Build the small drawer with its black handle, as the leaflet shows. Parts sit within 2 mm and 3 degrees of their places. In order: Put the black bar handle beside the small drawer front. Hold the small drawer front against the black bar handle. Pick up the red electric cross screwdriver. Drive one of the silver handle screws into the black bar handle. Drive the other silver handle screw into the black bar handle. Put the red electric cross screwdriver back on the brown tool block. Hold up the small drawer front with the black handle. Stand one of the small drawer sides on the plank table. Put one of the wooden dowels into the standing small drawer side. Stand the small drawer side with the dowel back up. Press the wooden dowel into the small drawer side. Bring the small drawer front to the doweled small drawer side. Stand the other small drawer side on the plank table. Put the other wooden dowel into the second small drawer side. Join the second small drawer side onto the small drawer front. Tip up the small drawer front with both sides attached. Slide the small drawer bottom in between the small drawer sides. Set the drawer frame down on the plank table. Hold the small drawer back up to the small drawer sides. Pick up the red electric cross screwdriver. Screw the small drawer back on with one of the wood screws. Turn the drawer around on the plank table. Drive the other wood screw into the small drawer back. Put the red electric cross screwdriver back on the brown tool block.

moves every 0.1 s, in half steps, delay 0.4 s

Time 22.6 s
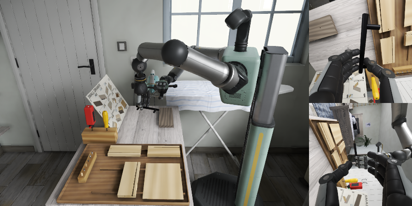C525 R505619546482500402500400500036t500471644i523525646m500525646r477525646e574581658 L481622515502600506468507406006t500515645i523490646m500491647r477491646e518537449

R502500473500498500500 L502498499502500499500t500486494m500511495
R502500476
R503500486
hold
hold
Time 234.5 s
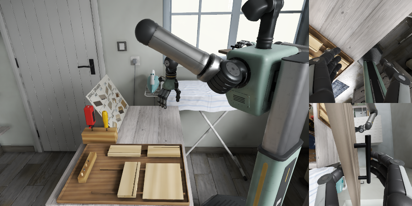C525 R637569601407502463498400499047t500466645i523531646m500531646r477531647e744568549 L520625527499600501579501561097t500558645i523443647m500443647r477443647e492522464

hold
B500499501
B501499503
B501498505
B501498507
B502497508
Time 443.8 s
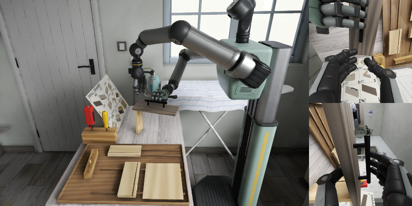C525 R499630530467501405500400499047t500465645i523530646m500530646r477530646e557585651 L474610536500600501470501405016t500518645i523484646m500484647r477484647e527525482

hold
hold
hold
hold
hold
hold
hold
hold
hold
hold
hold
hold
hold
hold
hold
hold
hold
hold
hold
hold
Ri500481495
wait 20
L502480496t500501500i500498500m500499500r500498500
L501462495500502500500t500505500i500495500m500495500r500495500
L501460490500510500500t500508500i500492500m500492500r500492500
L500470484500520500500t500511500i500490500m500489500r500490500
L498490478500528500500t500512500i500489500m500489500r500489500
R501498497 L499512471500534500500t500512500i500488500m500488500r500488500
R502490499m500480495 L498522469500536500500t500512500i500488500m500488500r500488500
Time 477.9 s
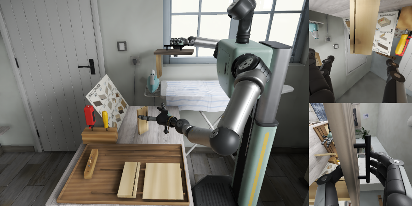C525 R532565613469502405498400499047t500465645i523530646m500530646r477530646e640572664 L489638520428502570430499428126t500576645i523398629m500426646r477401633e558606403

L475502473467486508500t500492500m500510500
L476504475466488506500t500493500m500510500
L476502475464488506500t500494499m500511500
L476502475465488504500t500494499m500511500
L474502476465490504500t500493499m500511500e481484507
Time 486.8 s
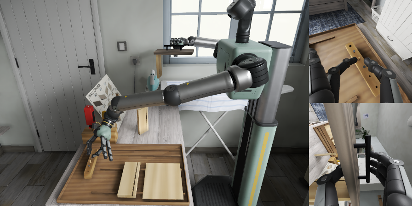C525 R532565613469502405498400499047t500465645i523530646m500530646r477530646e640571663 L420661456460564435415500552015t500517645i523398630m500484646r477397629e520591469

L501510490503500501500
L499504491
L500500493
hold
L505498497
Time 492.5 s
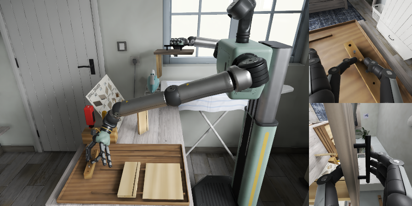C525 R532565613469501405498400499047t500465645i523530646m500530646r477530646e640571663 L419667453460565436415499552015t500518645i523398630m500485647r477397629e521593473

hold
hold
hold
hold
hold
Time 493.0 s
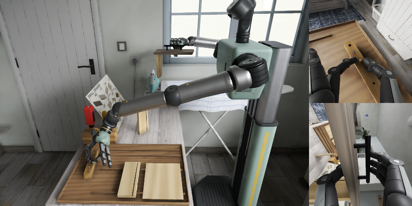C525 R532565613469501405498400499047t500465645i523530646m500530646r477530646e640571663 L419667453460565436415499552015t500518645i523398630m500484646r477397629e521593473

hold
Lm500496501
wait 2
L507500496m500496502
Lt500498500m500499501
Lt500495500m500504500
Lm500505500
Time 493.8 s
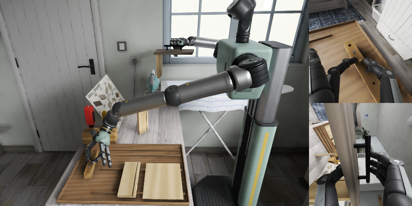C525 R532565613469501405498400499047t500465645i523530646m500530646r477530646e640571663 L419667453460565436415499552015t500518645i523398630m500484646r477397629e521593473

Lt500495500m500505500
Lt500500499m500505500
Lm500506500
Lm500506500
L503500498m500506500
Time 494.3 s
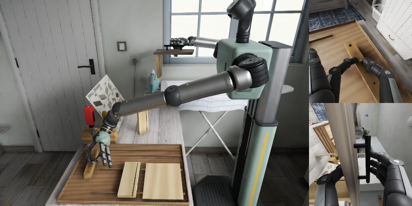C525 R532565613469502405498400499047t500465645i523530646m500530646r477530646e640571663 L419667453460565436415500552009t500514645i523398630m500487647r477397629e521593472

Lt500499500m500503499
Lt500496499i500501501m500507497r500502502
Lt500494498i500505504m500509495r500506505
Li500507506r500508506
Li500506505m500506497r500507505
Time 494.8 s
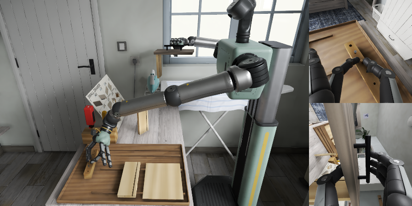C525 R532565613469501405498400499047t500465645i523530646m500530646r477530646e640571663 L419666452460565435415500552006t500516645i523398630m500491648r477397629e521593472

Lt500496499i500505504m500505499r500506505
Lt500495499i500502502m500506498r500507504
Li500502501r500506504
Lt500494498m500507497
Li500501500r500505503
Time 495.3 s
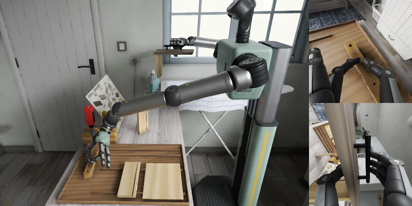C525 R532565613469502405498400499047t500465645i523530646m500530646r477530646e640571663 L419667452460565436415499552004t500515645i523405636m500493646r477406636e521593472

Lt500495498
Li500497498
Lr500503501
hold
L506496499
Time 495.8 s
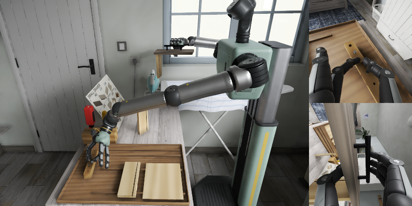C525 R532565613469502405498400499047t500465645i523530646m500530646r477530646e640571663 L419667453460565436415499552004t500514645i523413641m500493646r477415642e521593472

L506492499
L505488497m500506498
L505486497t500497499i500497498m500503499r500498499
L505486497i500495497r500495498
L503488498i500495496m500504498r500494497
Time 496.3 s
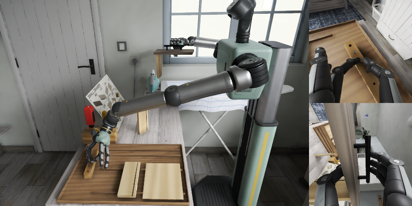C525 R532565613469502405498400499047t500465645i523530646m500530646r477530646e640571663 L419666453460566436415499552003t500514645i523411640m500493646r477418643e521593471

L503492498i500496497r500495497
hold
hold
hold
hold
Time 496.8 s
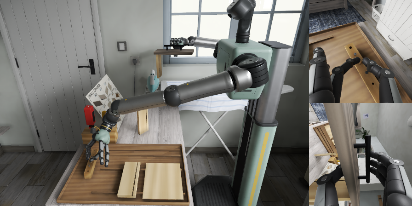C525 R532565613469502405498400499047t500465645i523530646m500530646r477530646e640571663 L419664453460566436415499552004t500514645i523408638m500492647r477412640e520592470

hold
hold
hold
hold
hold
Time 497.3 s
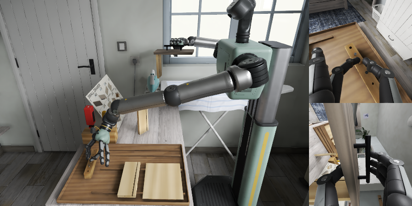C525 R532565613469502405498400499047t500465645i523530646m500530646r477530646e640571663 L419664453460566436415499552004t500514645i523407637m500492647r477411639e520592470

L505496497
L505492497
L505484497
L505468497
L505450497
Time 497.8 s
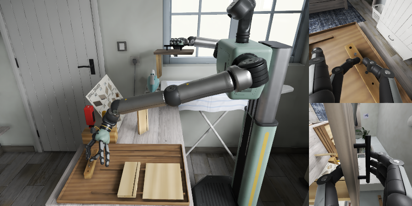C525 R532565613469502405498400499047t500465645i523530646m500530646r477530646e640571663 L419664453460566436415499552004t500514645i523407637m500492647r477411639e520592470

L506436499502496503500
L508434502506494506500
L511446507511490510500
L512462509515486517500t500496498m500505498r500499500
L514480512517482520500m500506498r500501501
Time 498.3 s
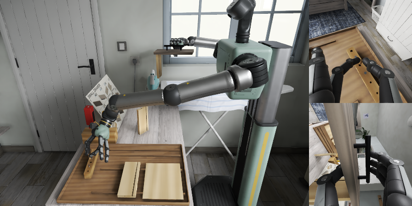C525 R532565613469502405498400499047t500465645i523530646m500530646r477530646e640571663 L419653453460565436414498551004t500514645i523406637m500492647r477411639e519588464

L515488514520480521500t500495498i500500499r500503502
L516492516521480523500t500497499m500504498r500502501
L518492515519480524500i500498498
L516492516520480525500m500505498r500498499
L516492516522480524500e512530486
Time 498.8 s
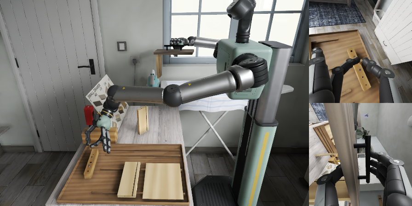C525 R532565613469502405498400499047t500465645i523530646m500530646r477530646e640571663 L422645456458567439410480540004t500513644i523407637m500492647r477410639e519587458

L516492516521480523500e512532488
L515492517521480523500
L515492517522480522500
L516492516521480520500
L515490514521480520500
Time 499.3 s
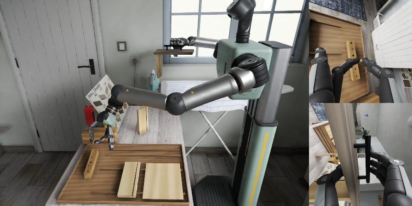C525 R532565613469502405498400499047t500465645i523530646m500530646r477530646e640572663 L426642461454569444413452513004t500513644i523410639m500492647r477410639e522596452

L516490516522480522500
L516492516522478522500
L516492516523478519500
L516490516523480519500
L515492517521480520500
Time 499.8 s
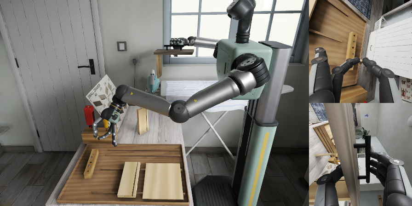C525 R532565613469502405498400499047t500465645i523530646m500530646r477530646e640572663 L429640466450570449425436485004t500513644i523410639m500492647r477410639e526604450

L515492517521480520500
L516490516523480519500
L515490514523478519500
L515492514525478518500
L515492517525478518500
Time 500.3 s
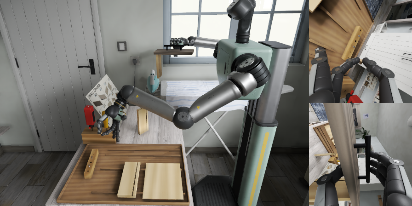C525 R532565613469502405498400499047t500465645i523530646m500530646r477530646e640572663 L432639471447571454443430457004t500513644i523410639m500492647r477410639e530611450

L515492517525480518500
L515490514525480518500
L517490513524478516500
L515492514524478516500
L515492517526478517500i500494496
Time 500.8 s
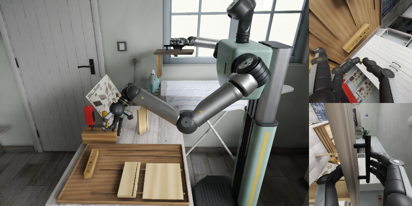C525 R532565613469502405498400499047t500465645i523530646m500530646r477530646e640572663 L436636476443572459467435432004t500513644i523410639m500492647r477410639e534617451

L514492515525478515500r500500499
L515492514525480515500
L515490514525478515500
L515492514526478512500r500499500
L515490517526478512500i500499499m500506498r500500501
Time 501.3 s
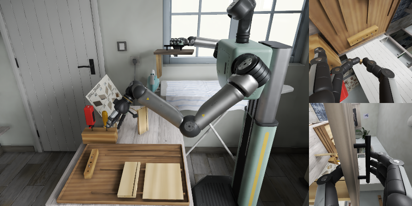C525 R532565613469502405498400499047t500465645i523530646m500530646r477530646e640572663 L439635481441572464493451413004t500513644i523407637m500492647r477410639e538621451

L514490515527478514500t500496499m500507498r500502502
L515492514527478514500i500500499m500506498
L515492514526478512500i500499499m500506497
L515490514526478512500t500495498i500499499m500508497r500502501
L516492516526478512500m500507497
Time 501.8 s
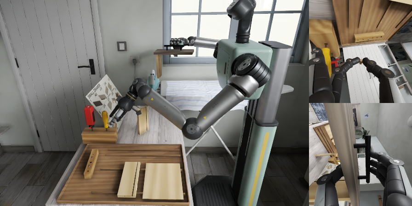C525 R532565613469501405498400499047t500465645i523530646m500530646r477530646e640572663 L443632486438572469517474405004t500514644i523407637m500492647r477410639e541625452

L516492516526478512500t500496499m500506498
L513492513525480511500m500507497r500501500
L509494507516488507500m500506498
Li500495497m500505498r500499500
Lt500497499i500494496r500498499
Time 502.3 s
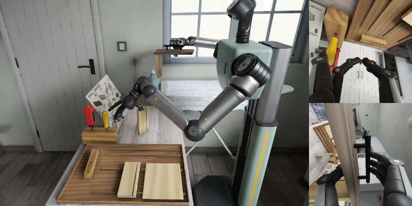C525 R532565613469502405498400499047t500465645i523530646m500530646r477530646e640572664 L446630491435572474539502408003t500513644i523411640m500492647r477413641e543627451

Lr500497498
hold
hold
L502498499
hold
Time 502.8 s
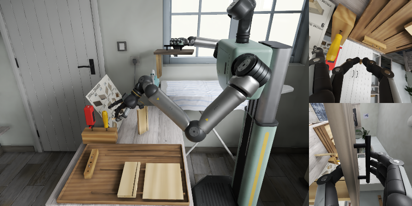C525 R532565613469502405498400499047t500465645i523530646m500530646r477530646e640572664 L447630492435572476544509410004t500513645i523406637m500492647r477412640e544628451

L501498497
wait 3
L508494505512490504500
L513492513526480508500
L516492516528478509500
L516492516528478509500
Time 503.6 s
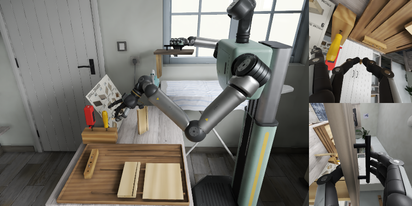C525 R532565613469502405498400499047t500465645i523530646m500530646r477530646e640572664 L447630492435572476544509410004t500513645i523406636m500492647r477410639e544627451

L516492516528478509500
L514490515528478509500
L514490515528478509500
L515490517528478509500
L515492514528478509500
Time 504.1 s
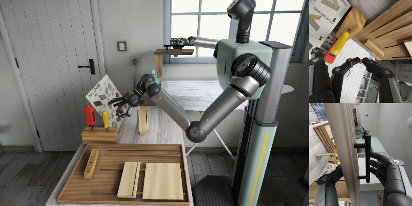C525 R532565613469501405498400499047t500465645i523530646m500530646r477530646e640572664 L450628497434572481559534426004t500513645i523406636m500492647r477410639e545629452

L515492514528480509500t500496498m500507497
L515492514529480506500r500502501
L515492514528478504500
L514490515528478504500t500497499m500506498r500501501
L514490515529478506500m500505498r500499500
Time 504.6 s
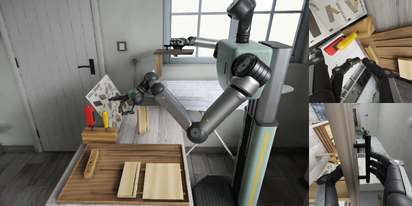C525 R532565613469502405498400499047t500465645i523530646m500530646r477530646e640572664 L454626501431571486568556452004t500513645i523406636m500492647r477410639e547630452

L515492514529478506500i500499499r500498499
L515492514529478506500
L515492514530480503500m500506498
L514490515530480503500t500496498m500507497r500501501
L515490517530478503500t500497499m500505498
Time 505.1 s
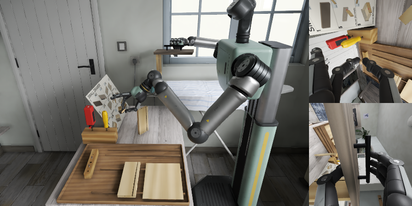C525 R532565613469501405498400499047t500465645i523530646m500530646r477530646e640572664 L457624506430571491571568485004t500513645i523406636m500492647r477411639e547631453

L515490514530478503500r500501500
L515492514529478501500m500506498
L514492515529480501500t500496498m500507497
L514490515531480500500t500495498i500498499m500508497r500501501
L515492514531480500500t500497499m500505498
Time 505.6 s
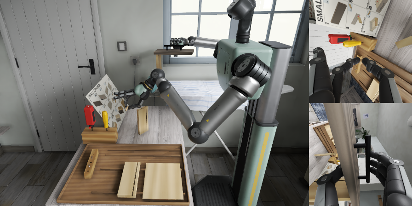C525 R532565613469501405498400499047t500465645i523530646m500530646r477530646e640572664 L461622511429570497569570520004t500513645i523408638m500492647r477411640e548631453

L515492514531478500500i500497498r500500501
L515490514531478500500r500499499
L514490515531480500500
L514492515529480501500
L515492514529478499500t500496499m500506498
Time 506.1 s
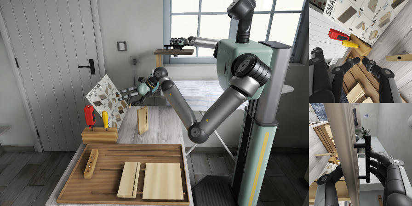C525 R532565613469501405498400499047t500465645i523530646m500530646r477530646e640572664 L464620516429570503561560552004t500513644i523406637m500492647r477411640e548632454

L515490514531480498500t500497499i500499499m500505498r500499499
L515492514531480498500
L515492514530480496500r500499500
L514490515530480496500r500499500
L515492517530480496500
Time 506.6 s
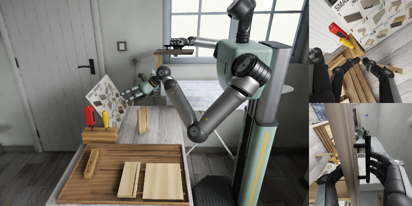C525 R532565613469502405498400499047t500465645i523530646m500530646r477530646e640572664 L467618521428568509548540578004t500513645i523406636m500492647r477411639e547631455

L515492514531480498500
L515492514531482498500
L514496512527482498500
L512500512524484497500
L510512508518488499500
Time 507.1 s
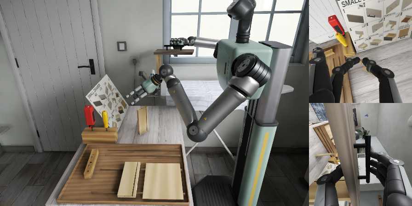C525 R532565613469501405498400499047t500465645i523530646m500530646r477530646e640572664 L471616526428567515532513594004t500513645i523407637m500492647r477409638e547631456

L508524505512492497500
L504532500
L503538498
L503534498
L502524496
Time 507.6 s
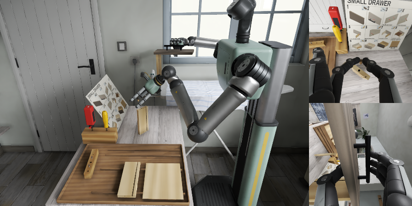C525 R532565613469502405498400499047t500465645i523530646m500530646r477530646e640572664 L473619529427566519520493598004t500513645i523407637m500492647r477409638e548632456

L502510496501500502500
hold
L502498499
hold
hold
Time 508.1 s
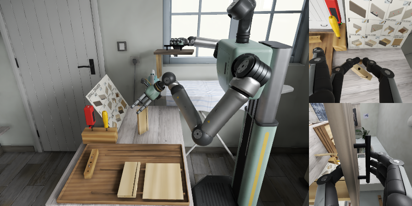C525 R532565613469502405498400499047t500465645i523530646m500530646r477530646e640572664 L473627529427565519519493598004t500513645i523407637m500492647r477409638e553636455

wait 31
L507496496498500501500
L511496496494500501500
L517496497492500502500
L519498496490500503500
L517500494490500503500
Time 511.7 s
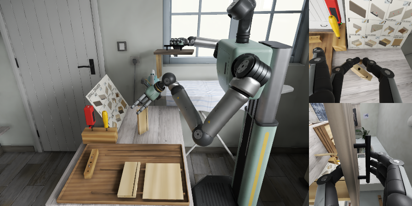C525 R532565613469501405498400499047t500465645i523530646m500530646r477530646e640572664 L474626529427565519519493598004t500513645i523407637m500492647r477409638e553635454

L513502495495500503500
L507502496498500501500
L505504497
L503502498
hold
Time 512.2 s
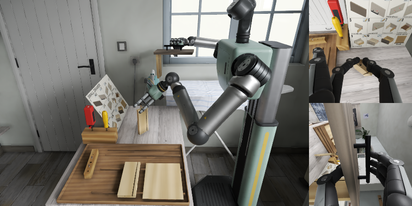C525 R532565613469502405498400499047t500465645i523530646m500530646r477530646e640572664 L477626529424564514519501598004t500513645i523407637m500492647r477409638e545627446

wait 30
L502500499
hold
hold
L503502498
L503504498
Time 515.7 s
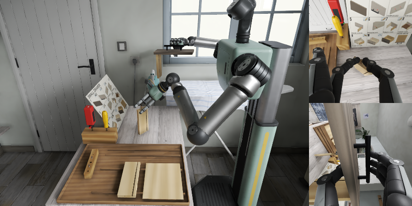C525 R532565613469502405498400499047t500465645i523530646m500530646r477530646e640572664 L477627529425564514519501598004t500513645i523407637m500492647r477409638e545628446

L503506498
L502506496
L501506497
L502504499
hold
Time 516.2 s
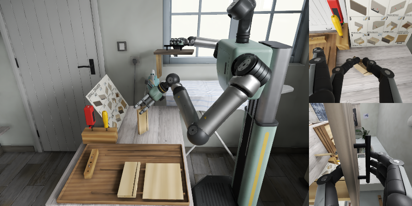C525 R532565613469502405498400499047t500465645i523530646m500530646r477530646e640572664 L477628529425564514519501598004t500513645i523407637m500492647r477409638e546628446

Lt500498499m500505498
Lt500499500i500499499m500502500
Lt500501500i500499500m500499500
hold
Lt500501500i500499499
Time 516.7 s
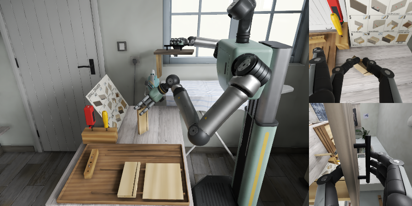C525 R532565613469502405498400499047t500465645i523530646m500530646r477530646e640572664 L477629529425564514519501598004t500514645i523408638m500491647r477409638e546628445

Lt500502500m500499500
Lt500503500m500497500
Lt500507500i500497498m500492499r500496497
Lt500509500i500493495m500489499r500492494
Lt500507500i500493494r500491493
Lt500503500i500494495m500495500r500493494
Lr500495496
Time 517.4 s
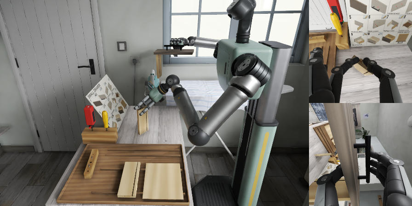C525 R532565613469502405498400499047t500465645i523530646m500530646r477530646e640572664 L477630529425564514519501598010t500516645i523407637m500488647r477409638e546628445

hold
Li500497497
Lt500499500
hold
Li500497497
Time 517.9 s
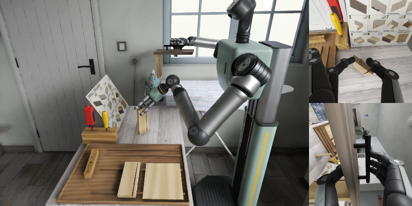C525 R532565613469502405498400499047t500465645i523530646m500530646r477530646e640572664 L477630529425564514519501598026t500523645i523400632m500479647r477400631e546628445

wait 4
L505488497
L507478496
L509466495
L511454496
L512440497
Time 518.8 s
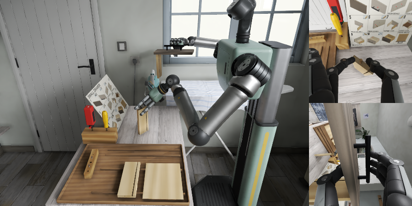C525 R532565613469502405498400499047t500465645i523530646m500530646r477530646e640572664 L477629529425564514519501598026t500523645i523400631m500479647r477398630e546628445

L514434496
L513440495
L510450497
L506472499
L502490496
